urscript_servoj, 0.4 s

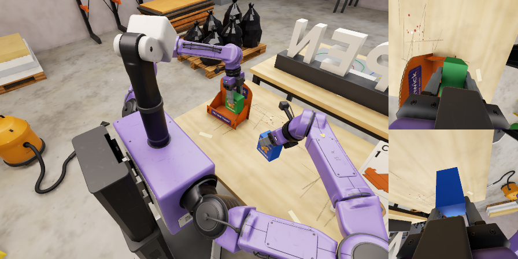R joints 129 63 66 123 107 72 -49, 425 -118 200, 8 55 -83, -99 15 1, 51. L joints 132 42 55 98 -27 -87 -17, 515 164 183, 3 -21 -98, -100 -8 -1, 51. Torso joints 636. Base. Camera -74 -403 790, 37 60 -71, 82 -57 -5
servoj([2.2532, 1.1038, 1.1488, 2.1383, 1.8610, 1.2513, -0.8636]) # right
rq_move(117) # right
servoj([2.3074, 0.7327, 0.9590, 1.7065, -0.4749, -1.5259, -0.2964]) # left
rq_move(116) # left
set_torso([0.636])
set_base([0.000, 0.000, 0.0000])

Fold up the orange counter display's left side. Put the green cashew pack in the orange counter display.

servoj([2.1409, 0.7052, 1.2570, 1.8666, 1.9749, 1.1608, -0.8531]) # right
rq_move(144) # right
servoj([2.3693, 0.9264, 0.8553, 1.6593, -0.4778, -1.6373, -0.3885]) # left
rq_move(143) # left
set_base([0.000, 0.000, -0.0004])
